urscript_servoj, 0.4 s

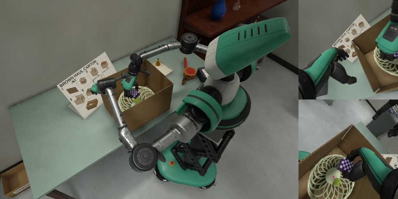R joints 97 -5 -93 65 105 -65 -19, 433 194 254, -5 -20 -98, 5 98 -20, 37, tips 15 20 124, 23 72 126, 6 72 125, -10 43 56, -22 42 51. L joints 105 86 -86 111 86 -69 17, 471 365 359, 1 0 -100, -99 17 -1, 75, tips 15 -1 125, 21 -92 125, 4 -91 126, -13 -93 121, -27 -94 107. Torso joints 331. Base. Camera -81 662 1104, 38 -46 -80, -77 -64 1
servoj([1.6843, -0.0843, -1.6240, 1.1329, 1.8355, -1.1398, -0.3286]) # right
rq_move(157) # right
set_thumb([0.015, 0.020, 0.124]) # right
set_index([0.023, 0.072, 0.126]) # right
set_middle([0.006, 0.072, 0.125]) # right
set_ring([-0.010, 0.043, 0.056]) # right
set_little([-0.022, 0.042, 0.051]) # right
servoj([1.8318, 1.5018, -1.5020, 1.9429, 1.5006, -1.1995, 0.2958]) # left
rq_move(55) # left
set_thumb([0.015, -0.001, 0.125]) # left
set_index([0.021, -0.092, 0.125]) # left
set_middle([0.004, -0.091, 0.126]) # left
set_ring([-0.013, -0.093, 0.121]) # left
set_little([-0.027, -0.094, 0.107]) # left
set_torso([0.331])
set_base([0.000, 0.000, 0.0000])

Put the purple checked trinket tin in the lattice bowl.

servoj([1.4335, -0.1293, -1.6341, 1.0343, 1.6348, -1.0399, -0.3929]) # right
rq_move(197) # right
set_thumb([0.016, 0.036, 0.121]) # right
set_index([0.022, 0.064, 0.124]) # right
set_middle([0.006, 0.063, 0.123]) # right
set_ring([-0.010, 0.042, 0.056]) # right
set_little([-0.021, 0.042, 0.051]) # right
servoj([1.8329, 1.5024, -1.5009, 1.9428, 1.5021, -1.2009, 0.2952]) # left
set_middle([0.004, -0.092, 0.126]) # left
set_base([0.000, 0.000, -0.0001])
